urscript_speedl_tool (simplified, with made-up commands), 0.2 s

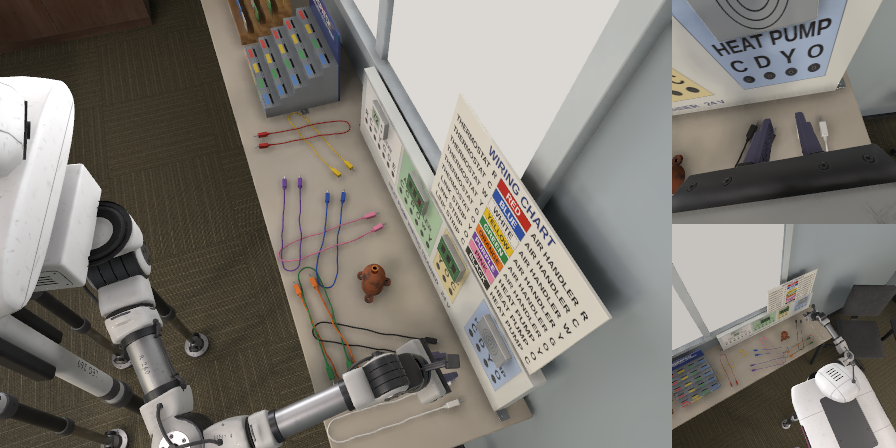R 228 981 257, 64 72 27, 38 0 -92, 32. Base. Camera 1850, 0 85 53, 100 0 0

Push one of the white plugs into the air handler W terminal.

speedl(in_tool([-0.075, 0.055, 0.119, -0.15, 0.08, 0.18]), a=5)
rq_move(181)
set_base([0.000, 0.000, 0.00])
